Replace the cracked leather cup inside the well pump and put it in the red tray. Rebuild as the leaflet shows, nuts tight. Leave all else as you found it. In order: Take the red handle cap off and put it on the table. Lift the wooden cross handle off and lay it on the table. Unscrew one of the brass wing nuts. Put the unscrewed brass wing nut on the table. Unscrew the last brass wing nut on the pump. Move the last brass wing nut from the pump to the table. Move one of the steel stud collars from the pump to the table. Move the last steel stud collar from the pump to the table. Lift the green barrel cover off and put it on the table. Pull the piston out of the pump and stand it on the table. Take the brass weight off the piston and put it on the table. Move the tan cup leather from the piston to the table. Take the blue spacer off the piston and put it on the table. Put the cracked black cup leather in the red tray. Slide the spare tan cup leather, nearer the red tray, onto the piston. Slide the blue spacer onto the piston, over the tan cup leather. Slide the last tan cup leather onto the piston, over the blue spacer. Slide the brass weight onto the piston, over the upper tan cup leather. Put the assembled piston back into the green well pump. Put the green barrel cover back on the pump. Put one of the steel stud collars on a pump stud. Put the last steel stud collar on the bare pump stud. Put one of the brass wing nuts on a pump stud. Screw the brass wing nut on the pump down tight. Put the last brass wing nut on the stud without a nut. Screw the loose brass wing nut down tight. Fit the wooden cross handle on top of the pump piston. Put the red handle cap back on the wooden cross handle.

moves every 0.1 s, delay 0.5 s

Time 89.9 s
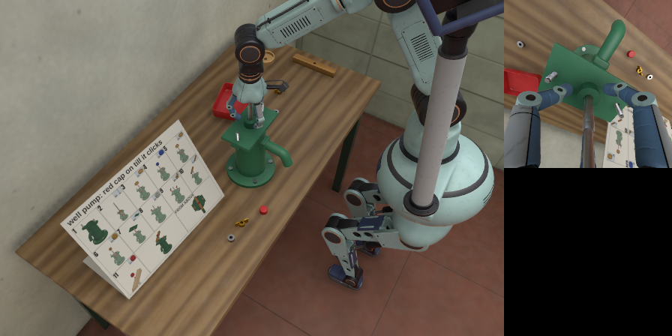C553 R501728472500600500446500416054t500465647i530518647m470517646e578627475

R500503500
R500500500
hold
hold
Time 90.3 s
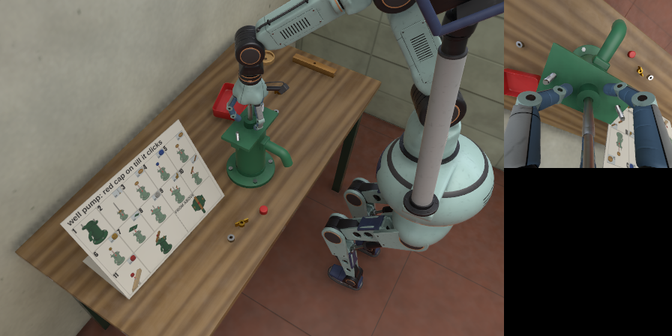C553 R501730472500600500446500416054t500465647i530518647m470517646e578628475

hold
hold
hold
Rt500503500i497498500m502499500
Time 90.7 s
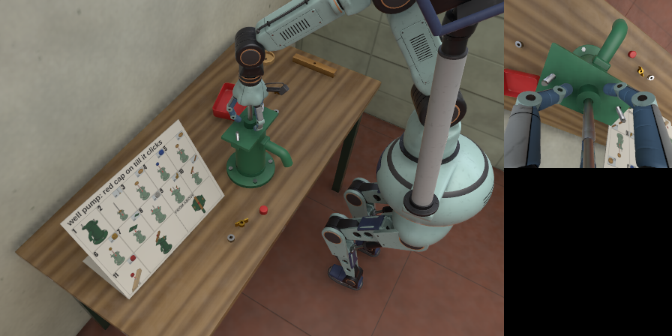C553 R501730472500600500446500416054t500465647i530518647m470517646e578628475

Rt500505500i495497500m504498500
Rt500505500
Rt500505500i495497500m504498500
Rt500505500i495497500m504498500
Rt500505500i495497500m504498500
Rt500505500i495497500m504498500
Rt500505500i495497500m504497500
Rt500502500i497498499m501499500
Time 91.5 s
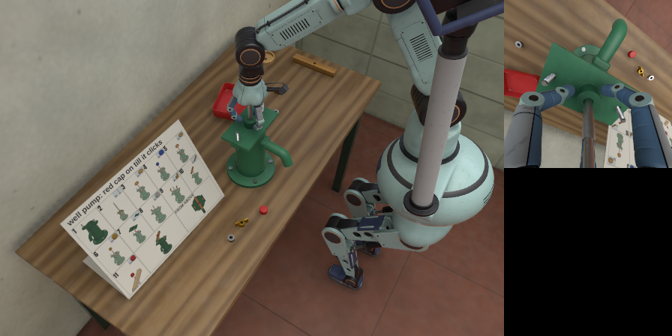C553 R501730472500600500446500416045t500470647i526515647m473516646e578628475

Rt500511495i485491492m514492494
Rt500521489i473485483m526485485
Rt500527485i467481476m532482478
Rt500525486i468482478m531482479
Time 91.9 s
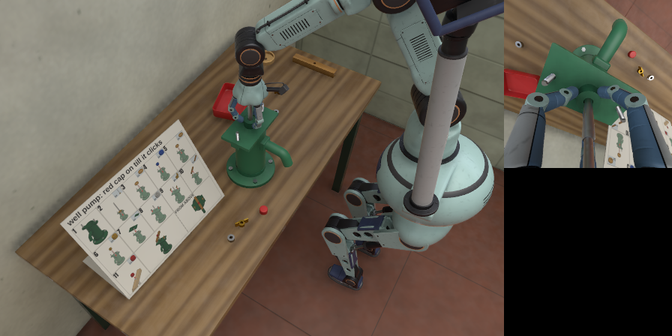C553 R501730472500600500446500416034t500476647i521512648m477513647e578628475

Ri469482478
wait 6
R499488500
R499475500
R500458500
R500438500
R499433500
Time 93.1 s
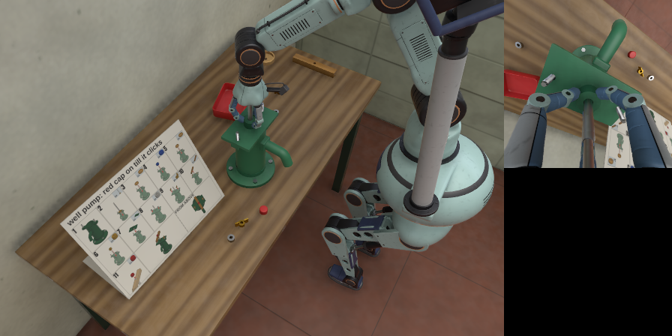C553 R501731472500600500446500416030t500478646i519511646m478512646e578628475

R500436500
R503444502500498500500
R508451504500495500500
R521471512500492500500
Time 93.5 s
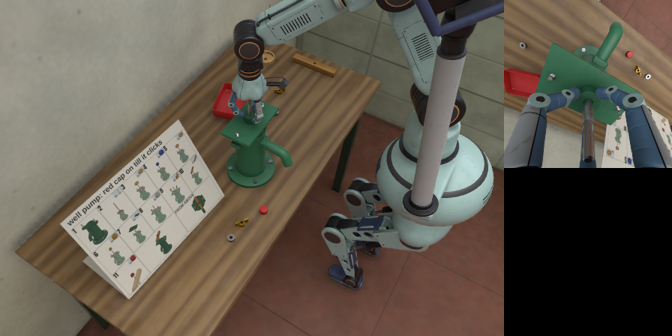C553 R501720472501600500446500416030t500478646i519511646m478512646e583625474

R534485520500489500500
R541499525500487500500
R541513526500486500500
R536526525500486500500
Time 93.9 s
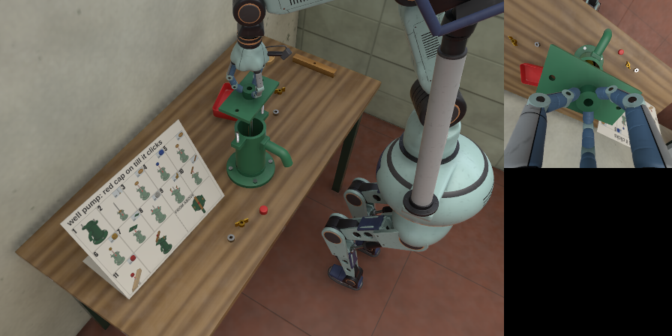C553 R502696472500600500448500415030t500478646i519510646m479513646e588622474

R531533524500486500500
R526537522500486499500
R522541520500486499500
R517543516500486500500
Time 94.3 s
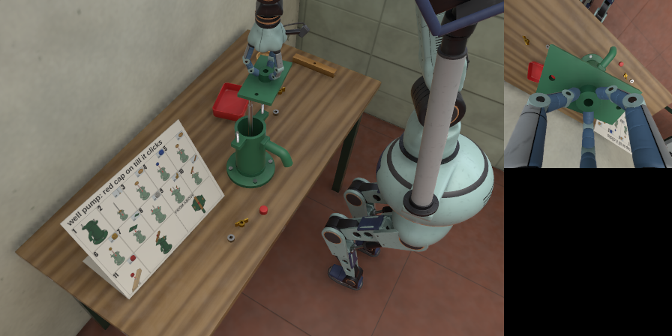C553 R518695482500600500466500406030t500478646i519510646m479513646e604617476

R514545514501486500500
R512546512501486500500
R510548511500486500500
R507547509500486500500
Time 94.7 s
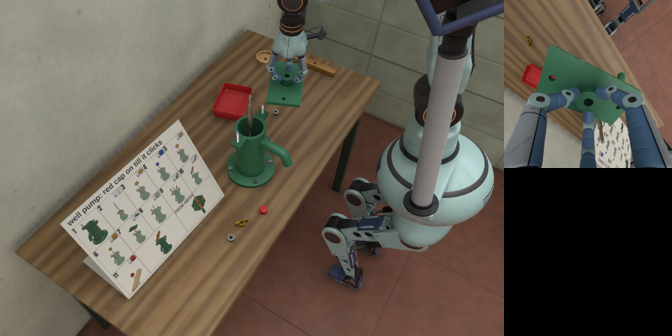C553 R529710491500600499485499401030t500478646i519510646m479513646e608616476

R506548507500486500500
R505549505500486501500
R504550505500486501500
R503549504500487500500
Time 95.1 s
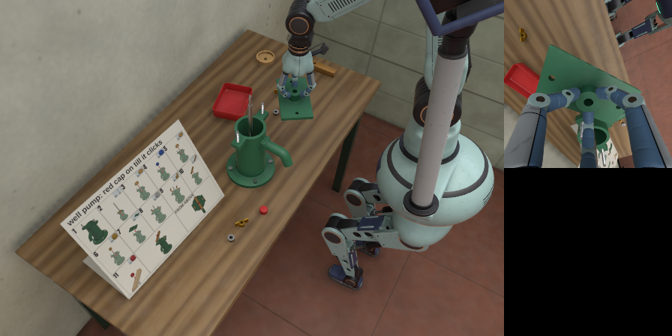C553 R535732497500600500506500400030t500478646i519510646m479513646e600619479

R502547502500487500500
R502541500500489500500
R501532500500492500500
R500521500
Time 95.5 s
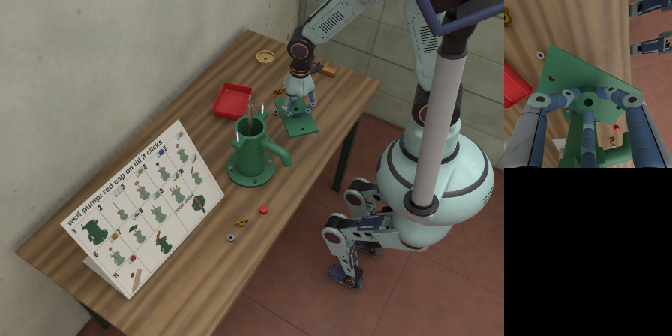C553 R537756501500600500528500404030t500478646i519510646m479513646e585626485

R500511500501499501500
hold
R501497499
hold
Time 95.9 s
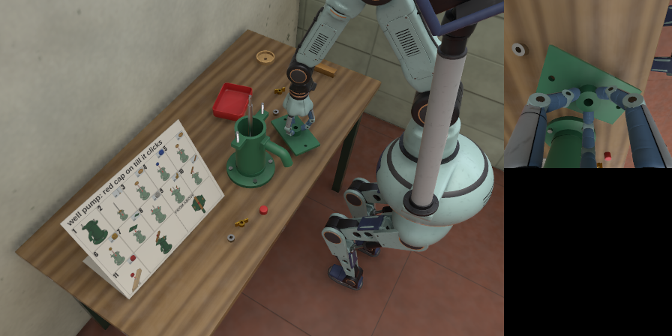C553 R538777502501600499544499410030t500478646i519510646m479513646e571636492

hold
hold
R500499500
R500500500
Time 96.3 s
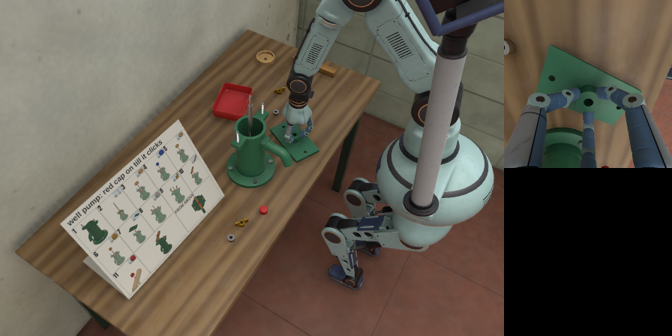C553 R538782502500600500546500411030t500478646i519510646m479513646e568639492

R500497500
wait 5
R500500500t500517492i476488486m522486488
Rt500505498i492496497m507496497
Rt500499500i501500500m499501500
Rt500497500i503501500m497502500
Rt500495500i505503500m496502500
Rt500490500i509506500m492504500
Rt500492500i507505500m494502500
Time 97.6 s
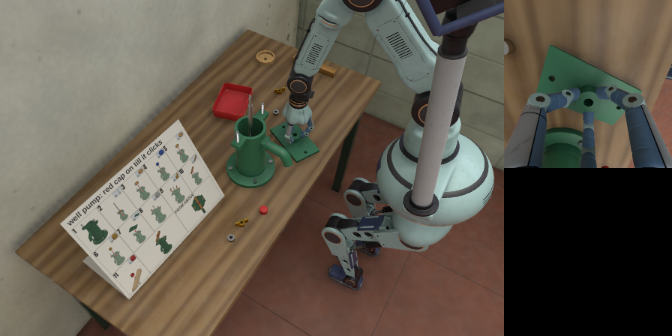C553 R538782502500600500546500411031t500478646i520510646m478513646e568639492

Rm497501500
R500498500i501501500
R500488500500501500500
R500475500500503500500t500500501
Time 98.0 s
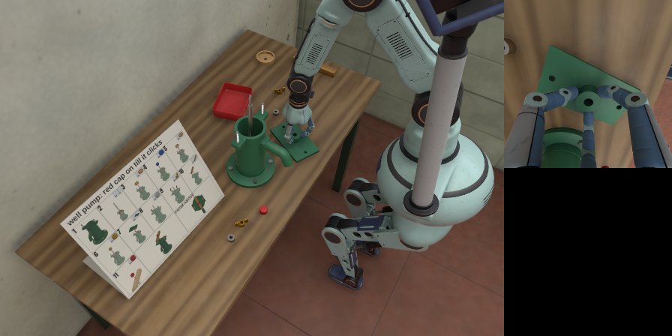C553 R538782502500600500546500411043t500471646i525513647m474516646e568639492

R499461499500507500500
R498451498500511500500
R496447498500512500500
R493447497499512499500
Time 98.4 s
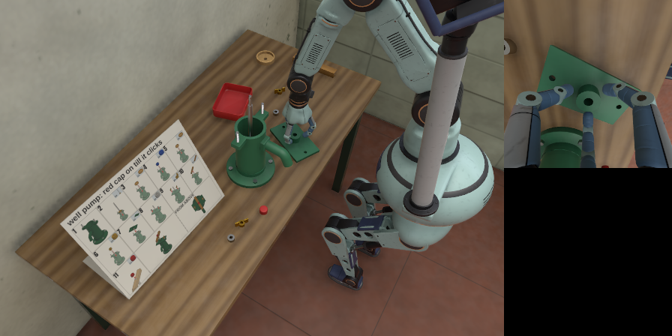C553 R538780502500600500546500411051t500467646i529516647m471517646e570637492

R491447496499513499500
R490447495500513500500
R489448494500513500500
R487448492500513499500
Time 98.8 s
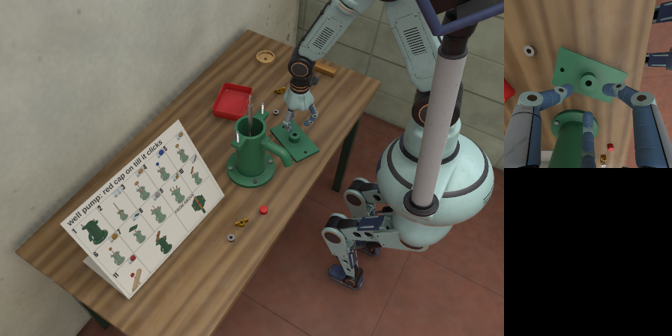C553 R537760501499600501533501406051t500467647i529517647m471517646e585626486

R484449490500512499500
R482451489500512500500
R480452486500513500500
R477455483499513500500
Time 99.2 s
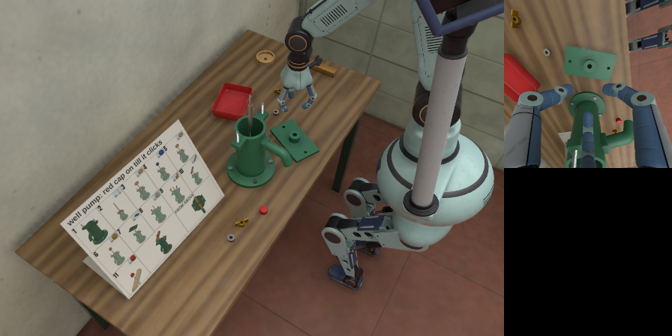C553 R532733498499600500511500401051t500467647i529517647m471517646e598619480

R472458480499513500500
R469465476500512499500
R465477470500512499500
R463489467500512500500
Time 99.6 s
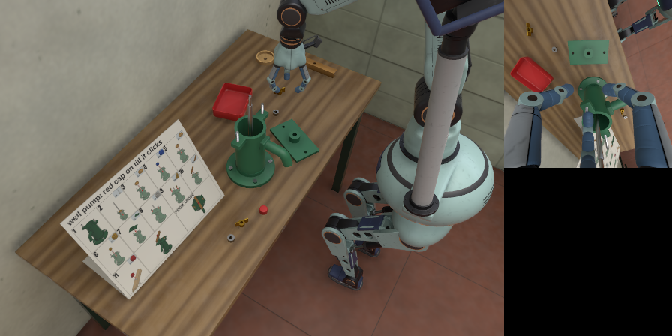C553 R526714494500600501495501400051t500467647i529517647m471517646e604617477

R467503469500511501500
R475511476500509501500
R485511485499506500500
R492508491499503500500
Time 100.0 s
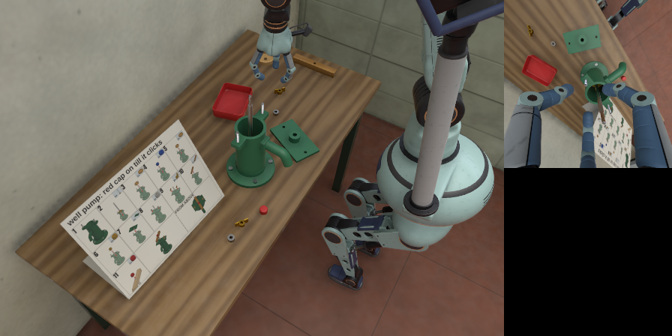C553 R513698483501600500476500403051t500467647i529517647m471517646e597619476

R497504497
hold
hold
hold
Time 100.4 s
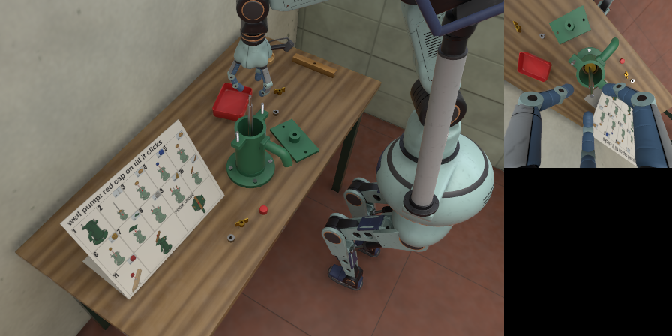C553 R502701472501600500462500407051t500467647i529517647m471517646e587623474

hold
R500510500t500506500i495498500m504498500
R500522500
R500531501t500506500i495498500
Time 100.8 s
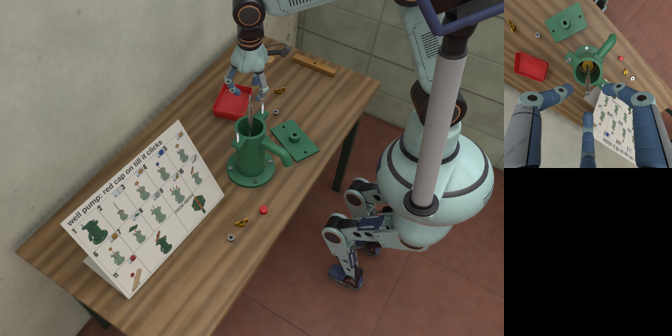C553 R501702471500600500462500408051t500467647i529517647m471517646e586623474

R500534501t500506500i496497500m504498501
R500527500t500506500i496497500m503498501
R500517500t500506500i496497500m504497500
R501509500t500506500i495497500m505497500
Rt500506500i495497500m505497500
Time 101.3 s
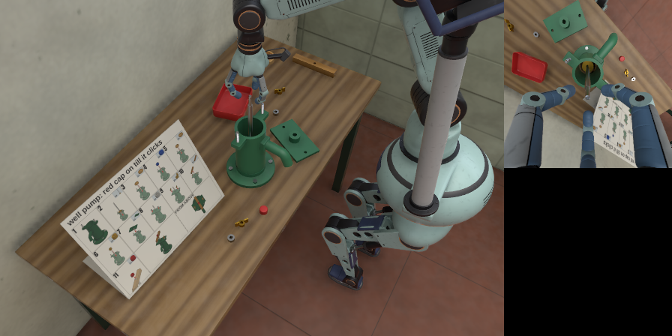C553 R501708471500600500462500408043t500472647i525515647m474516646e584624474

Rt500506500i495497500m505497500
Rt500506500i495497500m505497500
Rt500506500i495497500m505497500
Rt500506500i495497500m505497500
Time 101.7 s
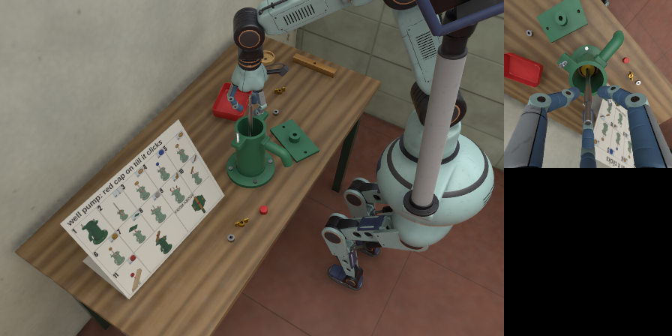C553 R501719472501600500462500408030t500480647i520511647m478513647e582626475

Rt500506500i495497500m505497500
Rt500501499i495497499m506497499
Ri495497500m501499499
Rt500508496i494496496m508495496
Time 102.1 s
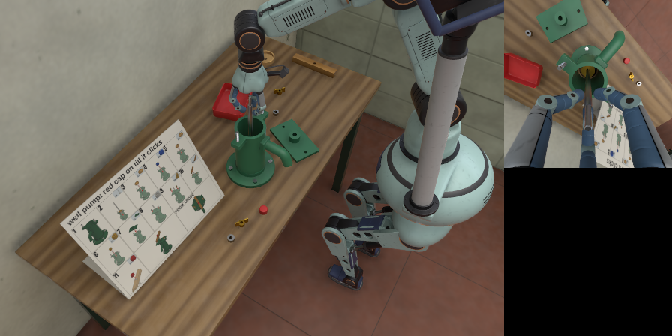C553 R501719472500600500462500408017t500487647i515509647m483510647e582626475

Rt500518491i483491488m519489488
Rt500522488i479489484m524487484
Rt500520489m523486484
Rt500518490
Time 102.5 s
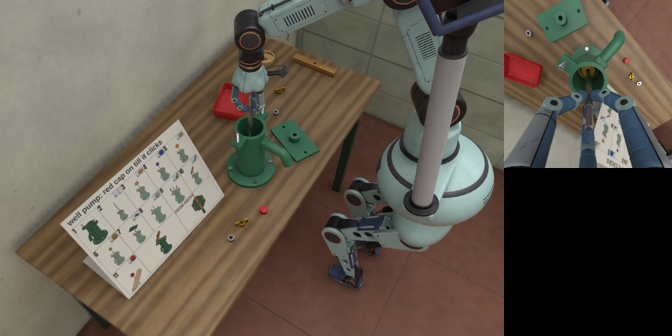C553 R501719472500600500462500408010t500489647i510505648m486508648e582625475

Rt500519489i478488484m524485483
Rt500518490i480489486m523486484
R499498499
R499494499
R500488500t500519489i478488485m524485483
R500478500t500522487i475487482m527483480
R500467500t500523485i473486479m530483477
R501463500t500520486i473487478m529486478
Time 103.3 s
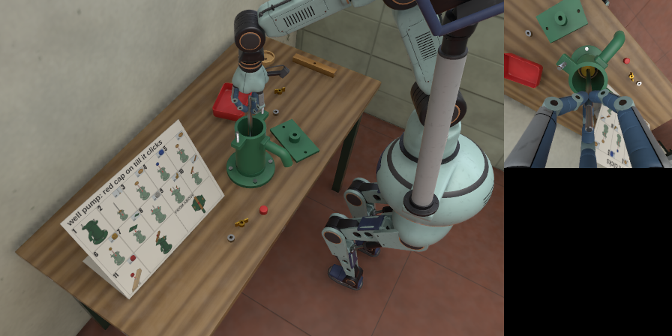C553 R501719472500600500462500408006t500492647i509505646m487508647e582626475

R500468500t500520486i474485478
R499470499t500499502i499499502m501501502
R500481500
R500494500i497498501m502500501
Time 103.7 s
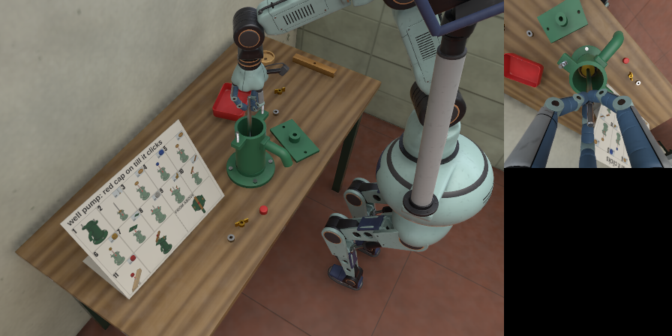C553 R501713472500600500462500408000t500497645i507503645m492502644e584624474

R500500500m506498500
Rt500503499i495498498m504499499
Rt500505498i492496496m507498497
Ri493496496m506498496
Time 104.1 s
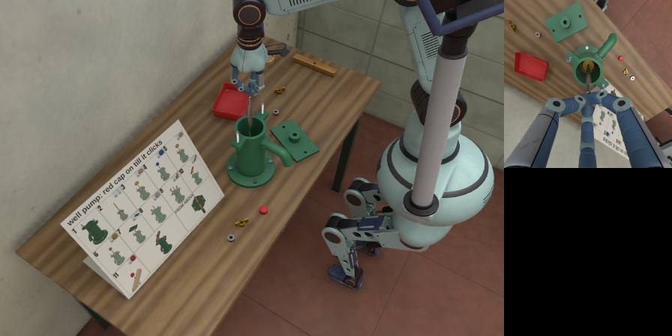C553 R501699472500600500462500408000t500495646i508504647m491504646e586623474

Rt500498498i498499497m501501497
Rt500489499i506504498m494505499
Rt500485500i510506499m491506500
Rt500488500i510506500m491506501
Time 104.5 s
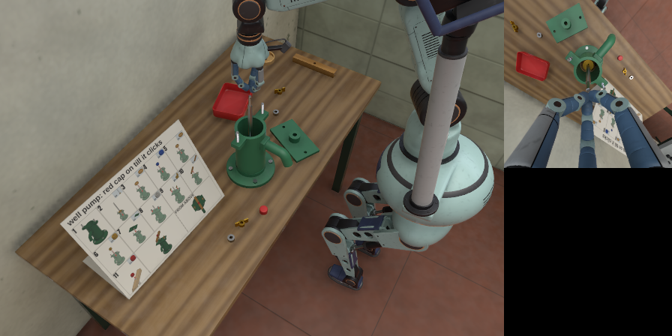C553 R501699472500600500462500408000t500495647i507504648m492504647e586623474

hold
hold
Rt500499500
hold
hold
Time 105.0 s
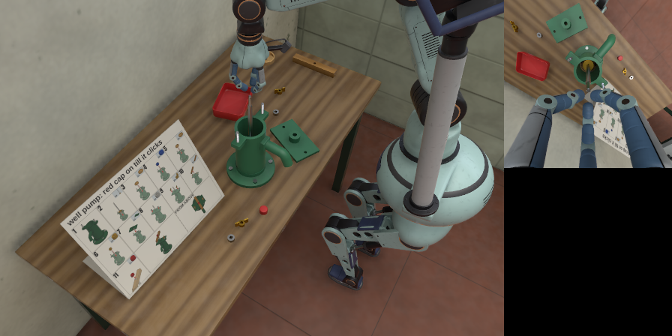C553 R501699472500600500462500408020t500481647i515509646m484509647e586623474

R500502500
R500510500
R500518500
R500522500
R500523500
R500524500
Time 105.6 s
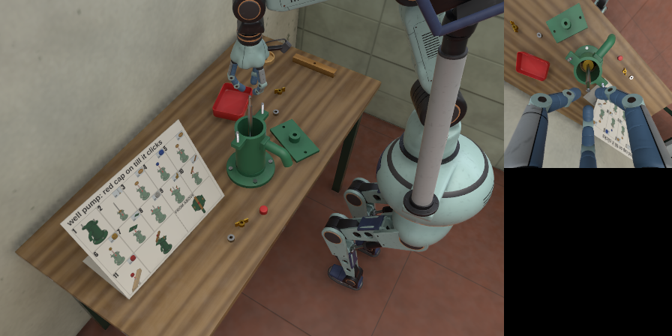C553 R501699472500600500462500408026t500479646i518510647m482511647e586623474

R500523500
R500522500
R501520500
R500515500
